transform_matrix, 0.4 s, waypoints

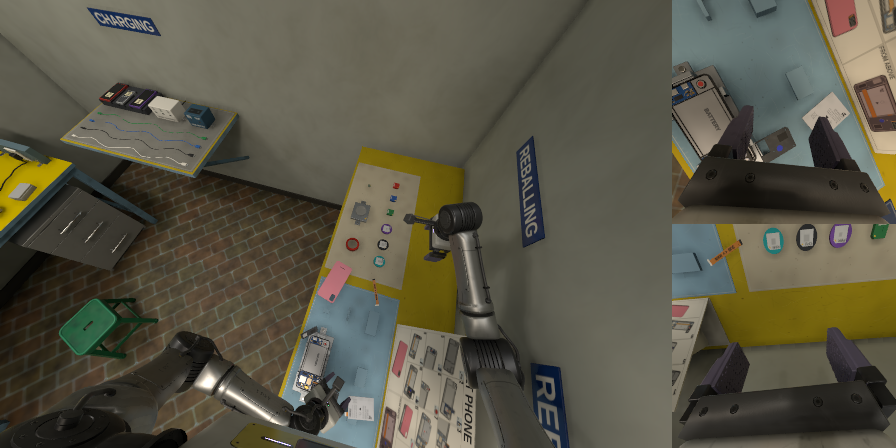R 537 -223 1140, 1 1 -100, 100 3 1, 94. L 69 -22 962, 40 -41 -82, -64 -76 7, 68. Base. Camera 220 14 1799, 43 10 -90, 22 -98 0
right matrix: -0.030 1.000 0.010 0.537 0.999 0.030 0.011 -0.223 0.011 0.010 -1.000 1.140; gripper: 0.094
left matrix: 0.657 -0.641 0.397 0.069 -0.498 -0.764 -0.409 -0.022 0.566 0.071 -0.822 0.962; gripper: 0.068
base: 0.000 0.000 0.000

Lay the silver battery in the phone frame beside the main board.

right matrix: -0.030 1.000 0.010 0.537 0.999 0.030 0.012 -0.224 0.011 0.011 -1.000 1.140
left matrix: 0.322 -0.942 0.095 0.023 -0.762 -0.318 -0.564 -0.055 0.562 0.109 -0.820 0.956
